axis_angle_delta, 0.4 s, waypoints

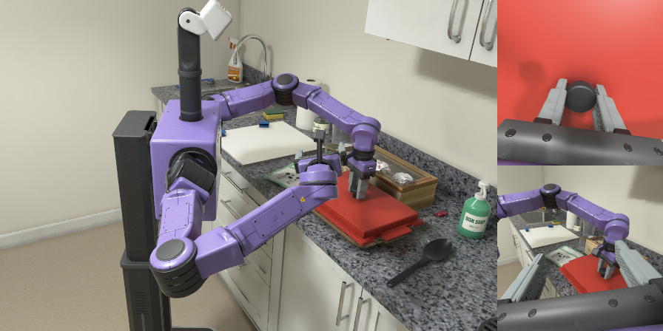R 397 -174 342, 18 98 -7, 95 -16 29, 94. L 572 52 102, 0 0 -100, -32 95 0, 38. Base. Camera 189 -1221 823, 2 89 -45, 100 -1 3

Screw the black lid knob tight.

right position: 0.0 0.0 0.0
left position: 0.0 0.0 0.0; gripper: 5.3
base: 0.0 0.0 0.0
